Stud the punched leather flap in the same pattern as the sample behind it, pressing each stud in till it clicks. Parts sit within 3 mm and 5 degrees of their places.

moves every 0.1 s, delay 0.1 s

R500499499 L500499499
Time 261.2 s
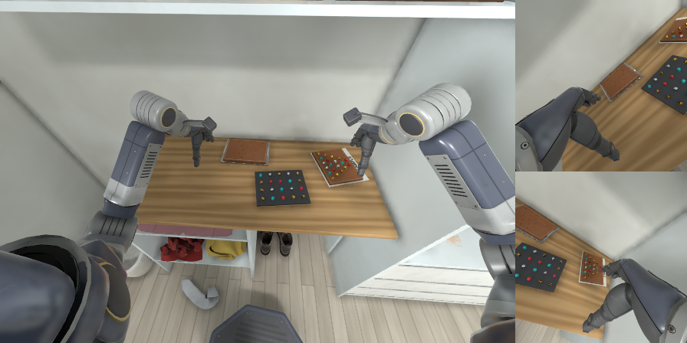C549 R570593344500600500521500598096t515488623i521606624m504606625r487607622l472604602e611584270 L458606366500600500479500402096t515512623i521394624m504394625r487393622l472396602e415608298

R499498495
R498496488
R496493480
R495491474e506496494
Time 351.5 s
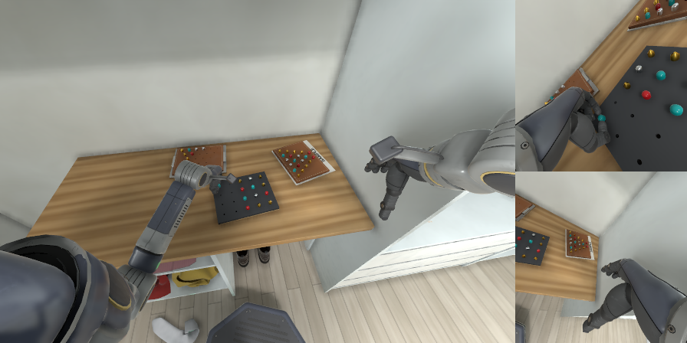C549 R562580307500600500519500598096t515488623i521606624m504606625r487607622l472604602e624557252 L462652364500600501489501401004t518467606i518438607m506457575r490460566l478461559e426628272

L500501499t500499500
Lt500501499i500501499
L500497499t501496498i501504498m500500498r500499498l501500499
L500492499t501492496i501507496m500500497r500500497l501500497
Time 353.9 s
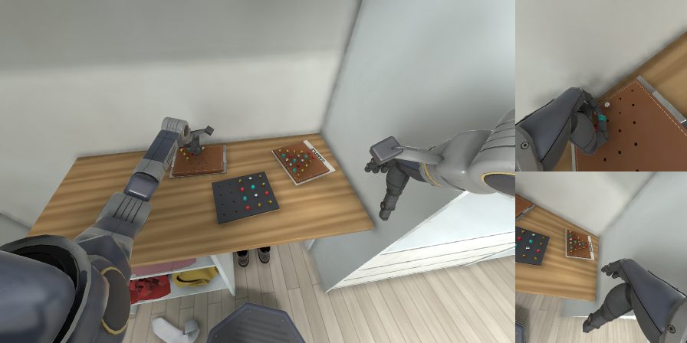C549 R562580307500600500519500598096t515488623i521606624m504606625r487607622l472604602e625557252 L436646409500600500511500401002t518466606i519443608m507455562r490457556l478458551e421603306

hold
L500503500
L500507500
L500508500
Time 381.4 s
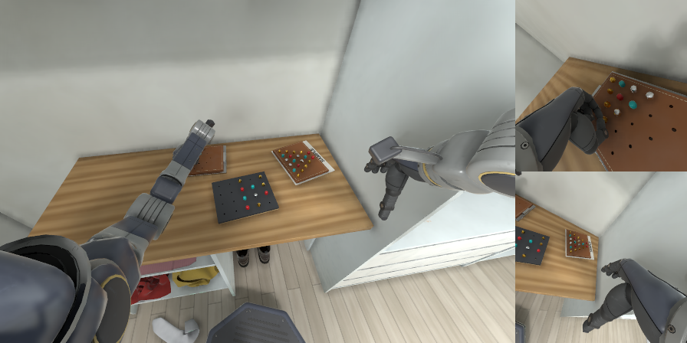C548 R562580308499600501519500598096t515488623i521606624m504606625r487607622l472604602e624557254 L429649395500600503595501468000t518462603i520448603m507456572r490460564l479461558e433607310

L500514496t500497501i500503502
L501504498t500499501i500501501
L501497498t500501500i500499500
L501490498499501500500t500503500i500498499e497495503
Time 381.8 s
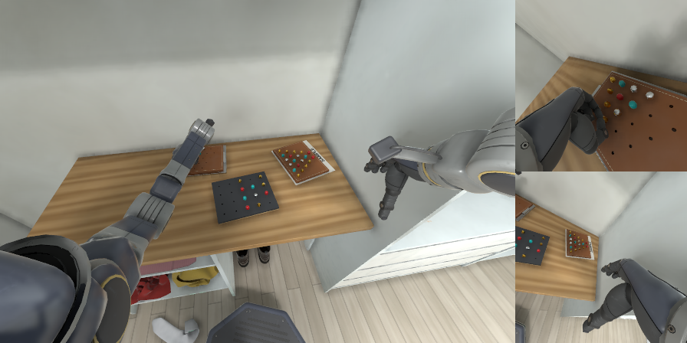C549 R562580308500600500519500598096t515488623i521606624m504606625r487607622l472604602e625557252 L430649393500600501595500469000t518461604i520448604m507456571r490460564l479461558e434607309

L502482497500502500500t500504500i499495500e495495502
L505478494500504500500t500508502i498490502m500500501r500500501l500500501
L511478490500508500500i498490503m500500502
L516480487500512500500t500505502i499493503r500500502l500500502
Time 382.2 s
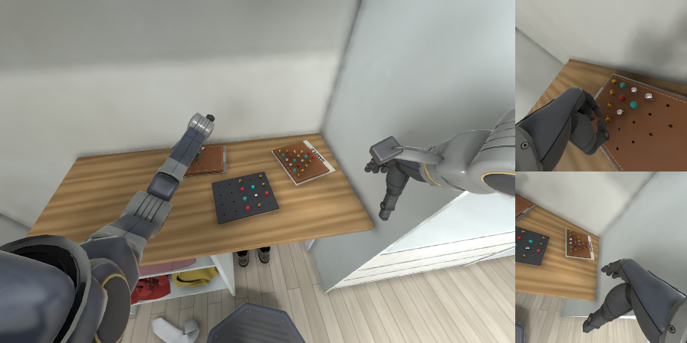C549 R562580307500600500519500598096t515488623i521606624m504606625r487607622l472604602e624557252 L431643392501600500594500465002t518466604i519443604m507456572r490460564l479461558e432606308

L521483484500515500500i499496502m499500502l500500501
L523486482500517500500
L524489481499518500500t500501500
L525492481499519500500
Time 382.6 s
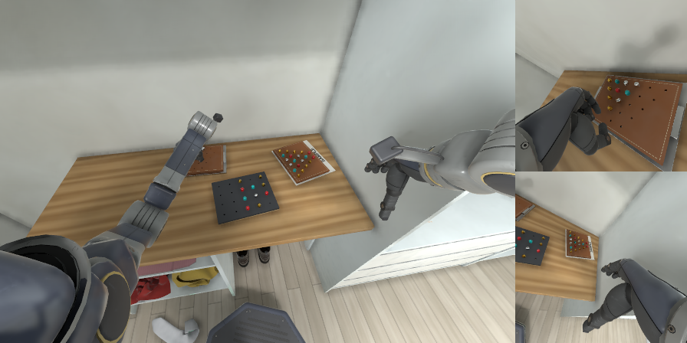C549 R562580307500600500519500598096t515488623i521606624m504606625r487607622l472604602e625557252 L442634384500600500582500443010t518471606i517435608m506456574r490460566l479461559e429612302

L525494481500519500500e495509488
L525495481500518500500e495508489
L525497481500518500500e498508489
L524498481500518500500
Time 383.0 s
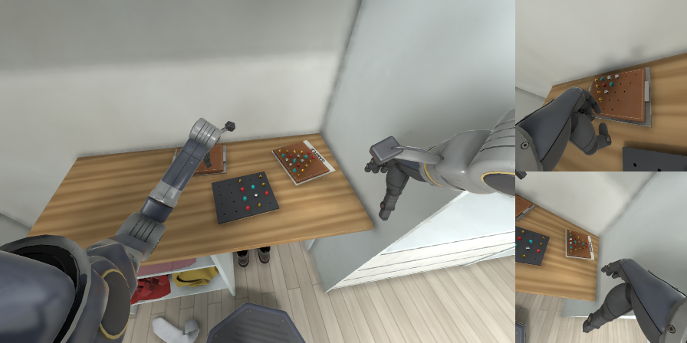C549 R562580307500600500519500598096t515488623i521606624m504606625r487607622l472604602e625557252 L453632376500600500562500421011t518471606i517435608m506456574r490460566l479461559e428616297

L524499481500518499500
L525500481499518499500
L525501481499518500500
L525502481500518500500
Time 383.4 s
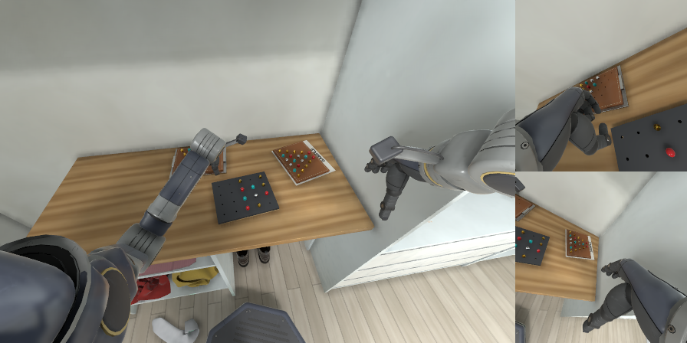C549 R562580307500600500519500598096t515488623i521606624m504606625r487607622l472604602e625557252 L464632368500600500538500407011t518471606i517435608m506456574r490460566l479461559e428620292

L524503481500518500500
L524505481500518500500e499506489
L525507481500518499500e498506489
L525509481500518499500
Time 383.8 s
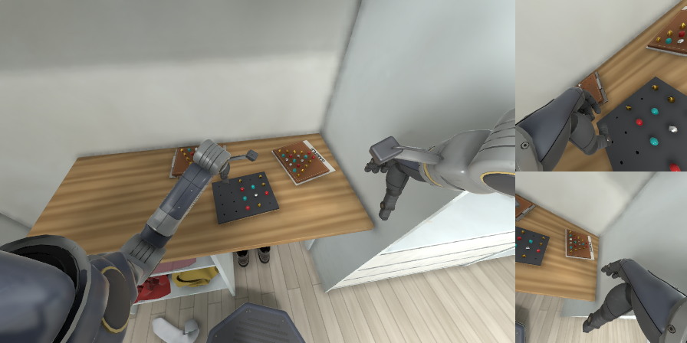C549 R562580307500600500519500598096t515488623i521606624m504606625r487607622l472604602e624557252 L473633360499600500514500401011t518471606i517435608m506456574r490460566l479461559e428622288

L523511482500518500500
L522514483500517500500
L519517485500514500500
L514519488500510500500
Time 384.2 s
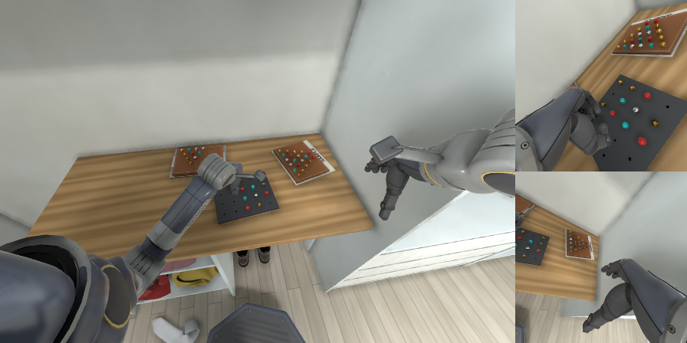C549 R562580307500600500519500598096t515488623i521606624m504606625r487607622l472604602e624557252 L484638352500600500486500401011t518471606i517435608m506456574r490460566l479461559e429625281

L508517493500506499500
L503513497500503499500
L500507498
hold
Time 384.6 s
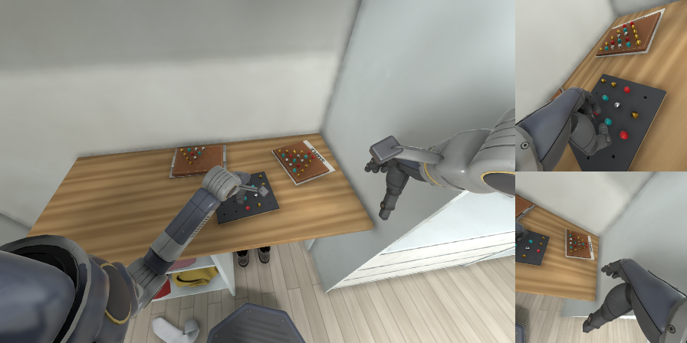C549 R562580308500600500519500598096t515488623i521606624m504606625r487607622l472604602e624557252 L489646349500600500475500403011t518471606i517435608m506456574r490460566l479461559e430628275

hold
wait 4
L499500500
hold
hold
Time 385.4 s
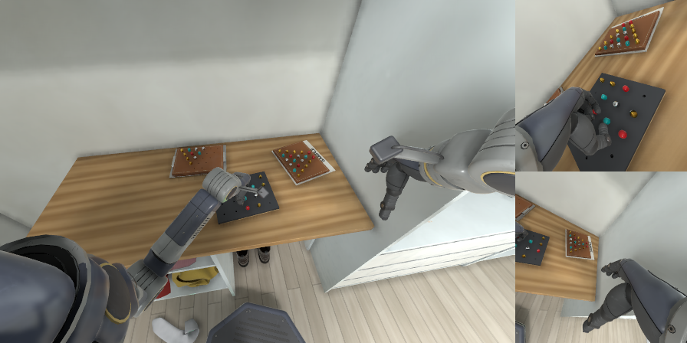C549 R562580308500600500519500598096t515488623i521606624m504606625r487607622l472604602e624557252 L488646349500600500475500403011t518471606i517435608m506456574r490460566l479461559e431629274

L499500499
hold
L499501499
L499508499
L499514499t500496500i501504500
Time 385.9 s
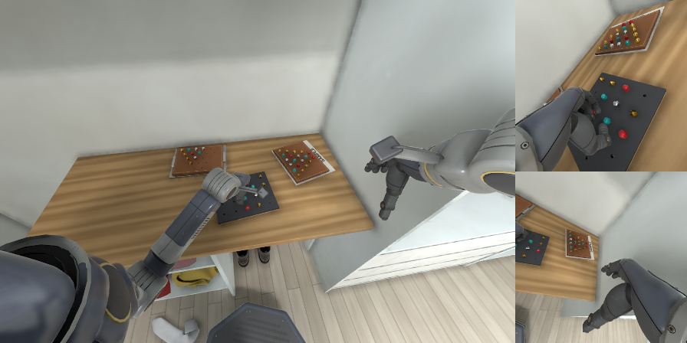C549 R562580307500600500519500598096t515488623i521606624m504606625r487607622l472604602e624557252 L488648349500600500475500403011t518471606i517435608m506456574r490460566l479461559e431629273

L500513499i501505500
L500508499t500496500
Li500505500
L499501499t500498500i500504500
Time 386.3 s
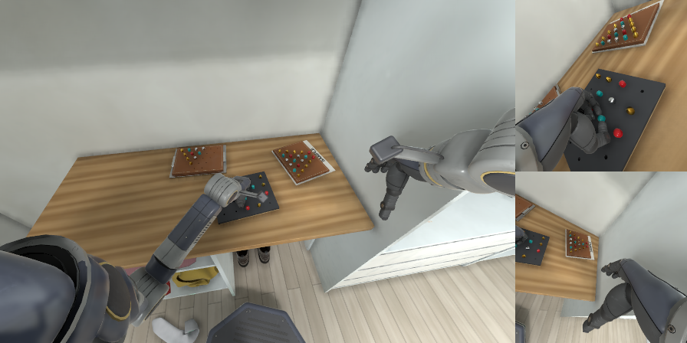C549 R562580308500600500519500598096t515488623i521606624m504606625r487607622l472604602e624557252 L488652349500600500475500403005t518467606i518439607m506456574r490460566l479461559e432630270

Lt500498500i500504500
Lt500500499i500501499
L499497499t501496497i501505497m500500498r500500498l500500498e496497506
L499492499t501492495i502508495m500500497r500500497l501500497
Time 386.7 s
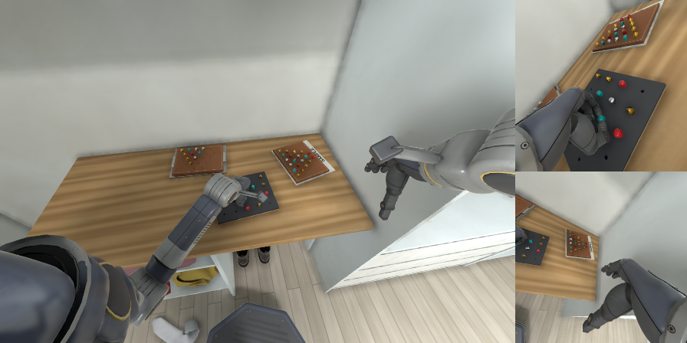C549 R562580308500600500519500598096t515488623i521606624m504606625r487607622l472604602e624557252 L488652349500600500475500403003t518467606i518441607m506456574r490460566l479461559e432630270

L498485501500499500500t501491496i502508496m500500497r500500497
L496481505500498500500t501491496i502510496m500500497r500500497l501499497
L490478513500495500500t501491496m500500497r500500497
L485476522500491500500t501490496m501500497r500500497l500500498
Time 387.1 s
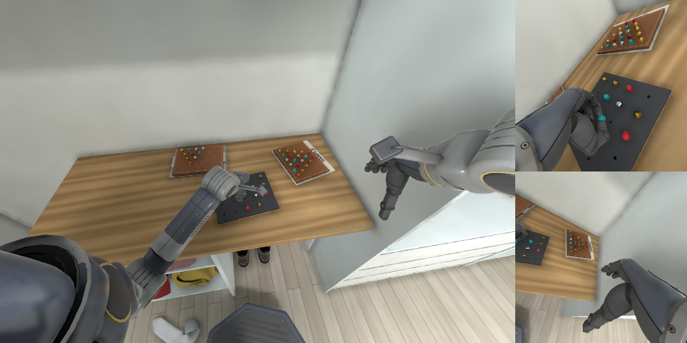C549 R562580308500600500519500598096t515488623i521606624m504606625r487607622l472604602e624557252 L487645351500600500478500402001t518466605i520443607m506456570r490460562l479460556e430628275

L480478531500488500500m501500497r500500497l500500498
L476481537500486500500
L473485541500484500500i500510494m500500497r500499497l500499498e495480531
L472488542500483500500e496479529
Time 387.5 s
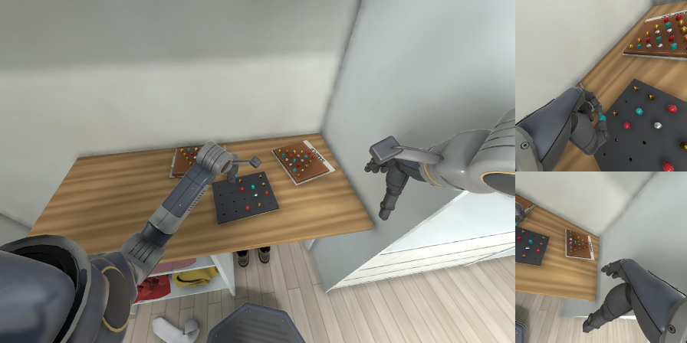C549 R562580307500600500519500598096t515488623i521606624m504606625r487607622l472604602e624557252 L476636369500600499501499400001t518465606i520443608m507456566r490460558l479460553e427619292

L472491542501483500500e500480526
L472495542501483500500m500499498r500499499l500499499e502481524
L472498543501483500500
L472500543501483500500
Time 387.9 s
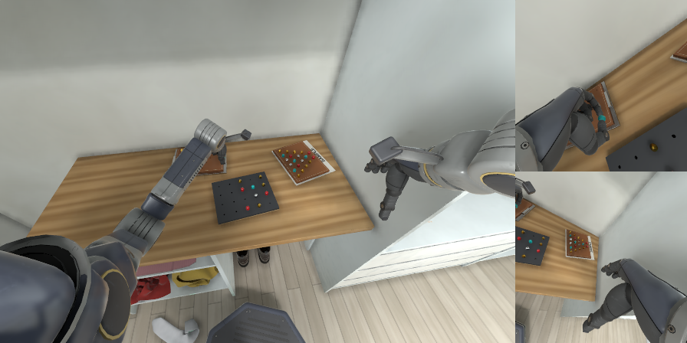C549 R562580307500600500519500598096t515488623i521606624m504606625r487607622l472604602e625557252 L464633388501600499527499404001t518466606i520443608m507455563r490458557l478459551e428610303

L472503543501484501500t502490495r499499499
L472506542501484501500
L474511539501484500500
L476515535501486500500
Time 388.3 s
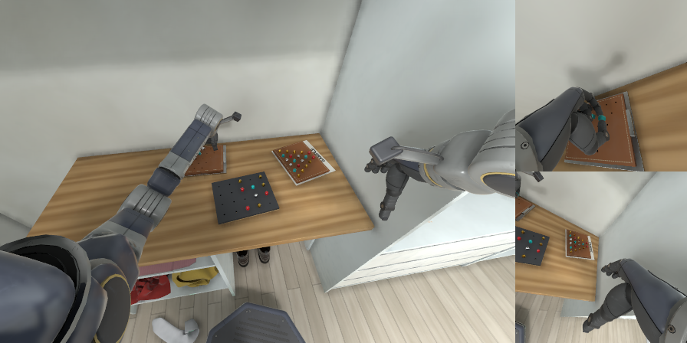C549 R562580307500600500519500598096t515488623i521606624m504606625r487607622l472604602e625557252 L453636407501600499550499413002t518466606i520443608m507455563r490458556l478458551e434600313

L481518527501489501500
L487520518501492501500
L493517509
L497513503501499501500
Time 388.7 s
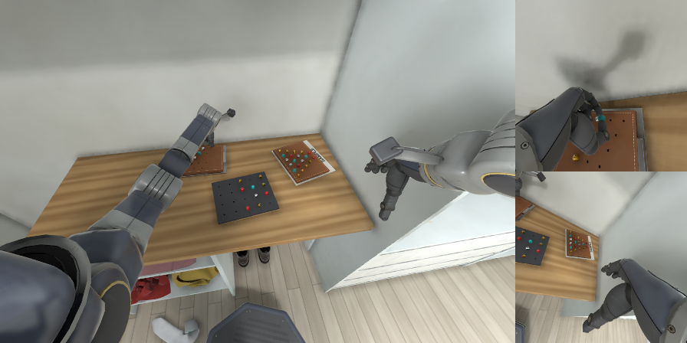C549 R562580307500600500519500598096t515488623i521606624m504606625r487607622l472604602e624557251 L447644417500600499560499420002t518466606i520443608m507455563r490458556l478458551e441593319

L498507500
hold
L500500498500500500500
hold
hold
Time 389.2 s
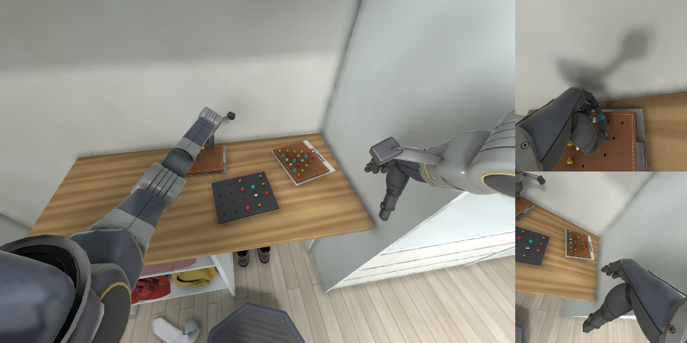C549 R562580307500600500519500598096t515488623i521606624m504606625r487607622l472604602e625557252 L447646417500600500561500420002t518466606i520443608m507455563r490458556l478458551e442593319

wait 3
L500499498
hold
hold
L500503499
L499507499
L499507498
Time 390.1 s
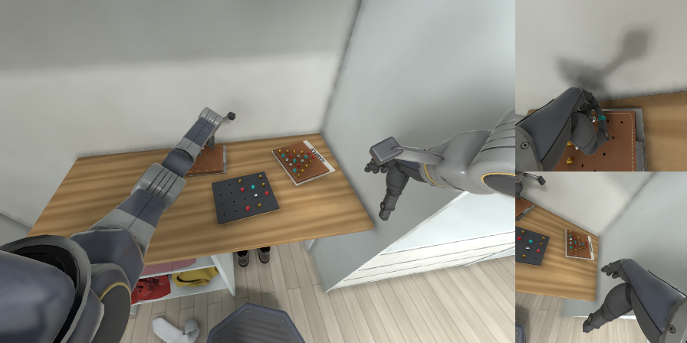C549 R562580307500600500519500598096t515488623i521606624m504606625r487607622l472604602e624557252 L447648417500600500561500420002t518466606i520443608m507455563r490458556l478458551e442593319

L500506498
L500504499
L499503499
hold
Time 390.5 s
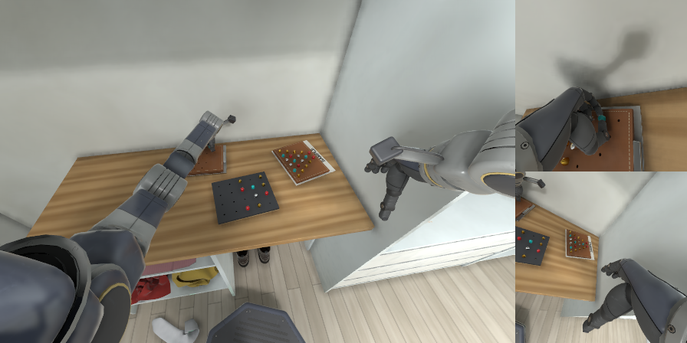C549 R562580307500600500519500598096t515488623i521606624m504606625r487607622l472604602e624557252 L447650417500600499561500420002t518466606i520443608m507455563r490458556l478458551e443593319

L500500498
hold
hold
Lt502492497i501508496
Lt501497499i500503499
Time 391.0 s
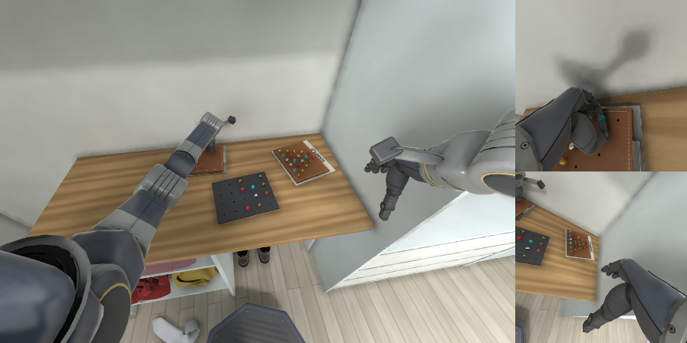C549 R562580307500600500519500598096t515488623i521606624m504606625r487607622l472604602e625557252 L447651417500600500561500420002t518466606i520443608m507455563r490458556l478458551e443593319

Lt500501500i500499500
Lt500502500i500498500
Lt500502500i500498500
hold
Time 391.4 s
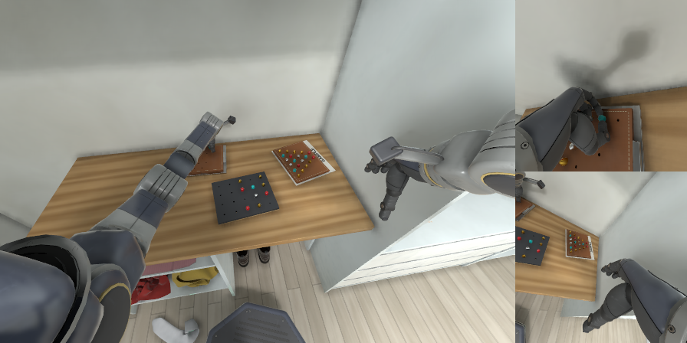C549 R562580307500600500519500598096t515488623i521606624m504606625r487607622l472604602e624557252 L447651417500600500561500420004t518467606i520441608m507455563r490458556l478458551e443593319

L499498499
L499494499t499499500i499498500m500501504r500502502l500501502
L500490498t499496500i499505499m499501511r500502510l501502508
L501490498t499495500l501502508
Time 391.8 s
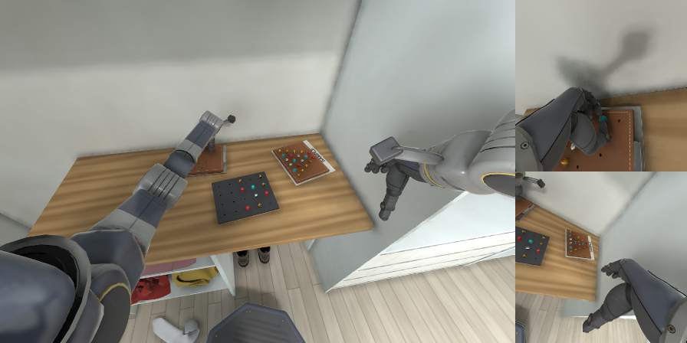C549 R562580307500600500519500598096t515488623i521606624m504606625r487607622l472604602e624557251 L447649417500600500561500420003t518467606i519440608m506457568r490460560l478460554e442593319

L501493498i500505500m500500506
Lt500497500i500505500
Li500505500
Lt500498500
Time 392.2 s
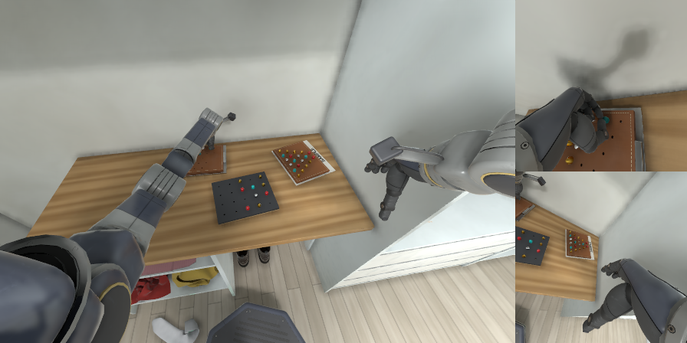C549 R562580307500600500519500598096t515488623i521606624m504606625r487607622l472604602e624557252 L447647417500600500561500421000t517463606i519446608m506457574r490460566l479461559e442593319

Lt500497500i500502500
L500501498t500496500
L500504498t500495500
L499508498t501493495i502508494m500500499r500500499l500500499
L499512496t501496497i501505497m500500497r500500497l501500497
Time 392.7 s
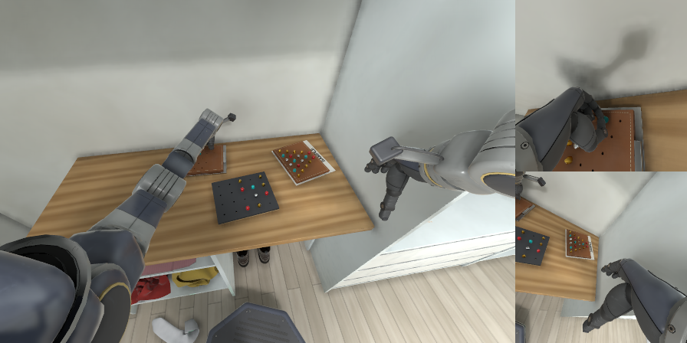C549 R562580307500600500519500598096t515488623i521606624m504606625r487607622l472604602e624557252 L447648417500600500561500420000t517459607i519448608m507457574r490460566l479461560e442593319

L498518495t503486490i503514490
L497524494t505476482i506522482m500500497r500500497l501500497
L497529492t506471476i507526476m500500497r500500497
L496534492i507526477m500500497l500500498
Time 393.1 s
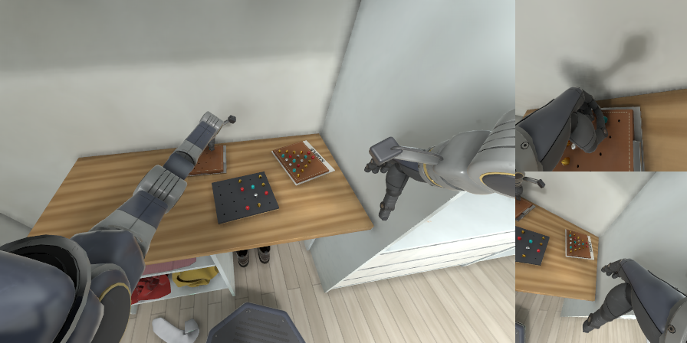C548 R562580308500600501519500598096t515488623i521606624m504606625r487607622l472604602e624557253 L447649418500600502560502420000t517460604i520449605m507457571r490460563l479461556e442594320

L496535492496499499500t506471478i507527478m500500497r500500497l500500498
Lt506472480i507528480m500500497l500499498
Lm500500497r500499497l500499498
Lm500500497l500499498
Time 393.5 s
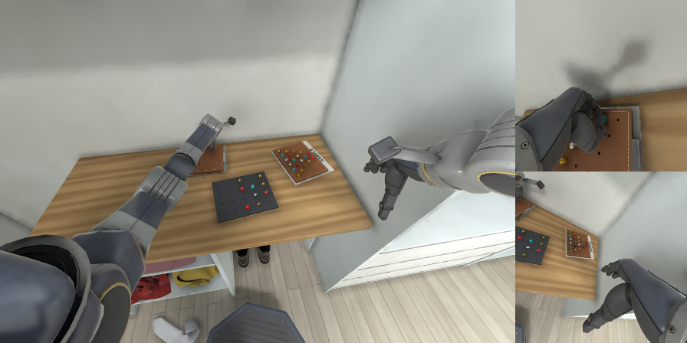C548 R562580308499600501519499598096t515488623i521606624m504606625r487607622l472604602e624557255 L447650420500600504560504420000t517458602i520447603m507457567r490460559l479460554e442595321

L496531493t506474481i506527482
L496520495t504481489i504520489m500500501r500500501l500500501
L497507497t501499501i500503500m500500507r500500504l501501504
L498498498t500512505i498489504m500502508r500501504l501502505
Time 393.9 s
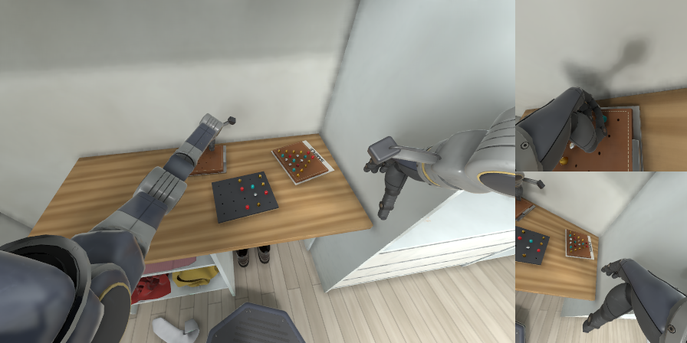C548 R561580308499600501519499598096t515488623i521606624m504606625r487607622l472604602e624557254 L447650419500600503560503420000t517458603i520447604m507457564r490459558l478459552e442595320

L499490499t500514505i498487504m500500504r500501507l500501505e497493503
L501481496500501500500i498488503m499500502r500500505l500500504e493496502
L504476492501503500500t500506500m499499503r500500502l500500502e490501498
L509476485500506500500t500501499r500500501
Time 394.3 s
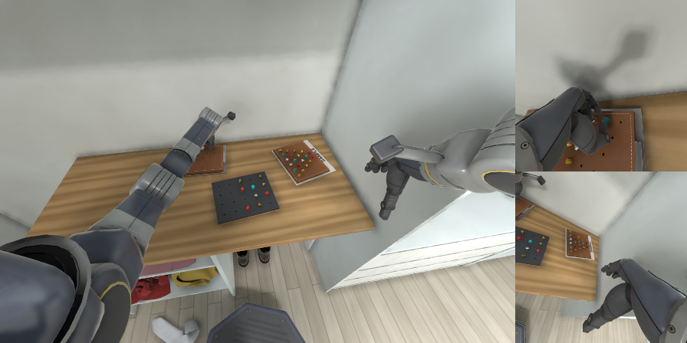C549 R562580307500600500519500598096t515488623i521606624m504606625r487607622l472604602e625556251 L448644416500600500560500420010t517471608i517435608m506457571r490460566l478461559e439594318

L514477478500510500500
L519481471499514500500m500499501
L522485466499516500500
L524488463500517500500
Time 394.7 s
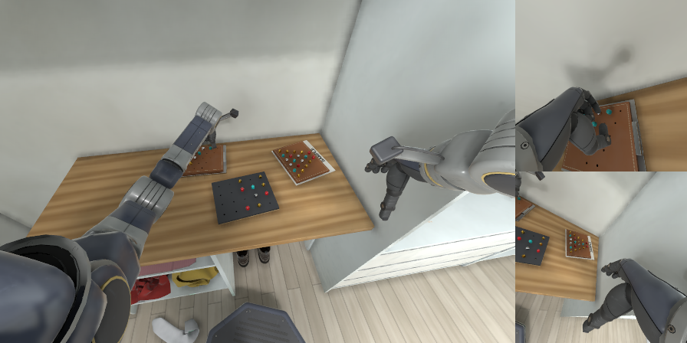C549 R562580307500600500519500598096t515488623i521606624m504606625r487607622l472604602e624557252 L453635408500600500548500412011t517472607i517434608m506457574r490460566l478461559e433600313

L525492462500518500500
L525496463499518500500
L525499463499518500500
L525501463499518500500e494514483
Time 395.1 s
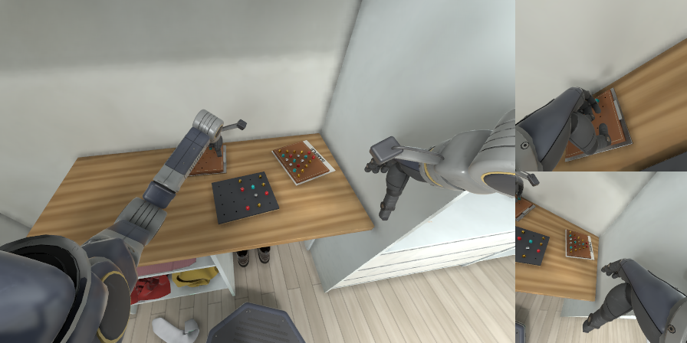C549 R562580307500600500519500598096t515488623i521606624m504606625r487607622l472604602e624557252 L465631390500600501520501402012t517472607i517434608m506456574r490460566l478461559e428611302

L525503463499518499500e494513483
L525506464499518499500
L524509464500518500500
L523513465500517500500
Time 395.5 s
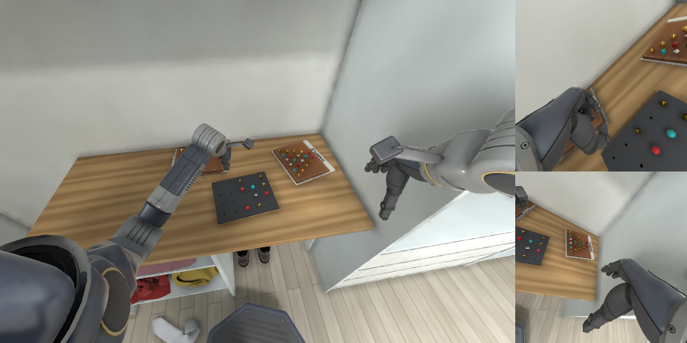C549 R562580307500600500519500598096t515488623i521606624m504606625r487607622l472604602e624557252 L476633373500600500492500400012t517472607i517434608m506456574r490460566l478461559e426618293

L521517468499515500500
L517520475499512500500
L511521483500508500500
L506518490500504500500
